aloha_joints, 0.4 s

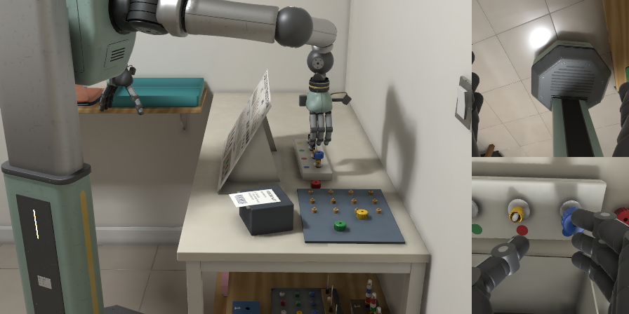R joints 65 79 -77 87 -78 -4 -114, 440 -556 116, 0 0 -100, -85 -53 0, 39, tips 0 -29 145, 23 27 147, 0 28 146, -23 28 147. L joints 95 36 -116 113 -67 -5 -105, 453 170 112, 0 0 -100, 0 -100 0, 126, tips 0 76 145, 23 -74 147, 0 -74 147, -23 -74 147. Torso joints 808. Base. Camera -1171 -1075 721, 83 41 -37, 44 -90 -1
[1.657, 0.629, -2.022, 1.966, -1.173, -0.087, -1.837, 1.00, 0.000, 0.076, 0.145, 0.023, -0.074, 0.147, 0.000, -0.074, 0.147, -0.023, -0.074, 0.147, 1.132, 1.373, -1.340, 1.523, -1.363, -0.074, -1.997, 0.31, 0.000, -0.029, 0.145, 0.023, 0.027, 0.147, 0.000, 0.028, 0.146, -0.023, 0.028, 0.147, 0.808, 0.000, 0.000, 0.000]

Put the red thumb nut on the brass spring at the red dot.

[1.656, 0.629, -2.022, 1.966, -1.173, -0.087, -1.837, 1.00, 0.000, 0.076, 0.145, 0.023, -0.074, 0.147, 0.000, -0.074, 0.147, -0.023, -0.074, 0.147, 1.048, 1.461, -1.303, 1.600, -1.317, -0.062, -1.304, 0.31, 0.000, -0.029, 0.145, 0.023, 0.027, 0.147, 0.000, 0.028, 0.146, -0.023, 0.028, 0.147, 0.808, 0.000, 0.000, 0.000]
